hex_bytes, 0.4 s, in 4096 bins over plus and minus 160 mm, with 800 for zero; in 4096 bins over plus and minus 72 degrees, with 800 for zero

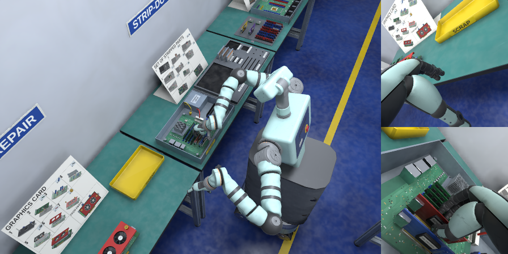R -39 1452 1006, 0 100 0, -87 0 50, 17, tips 12 25 105, 18 55 106, 3 55 105. L -40 1399 634, 0 100 0, 100 0 3, 81, tips 13 10 103, 18 -89 104, 3 -90 105. Base. Camera 1511, -5 80 59, 100 6 0

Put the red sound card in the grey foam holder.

80580280B800800800F8580085E7FE7F37A67F3800796802800800800800800800000800800800800800800800800800800800800
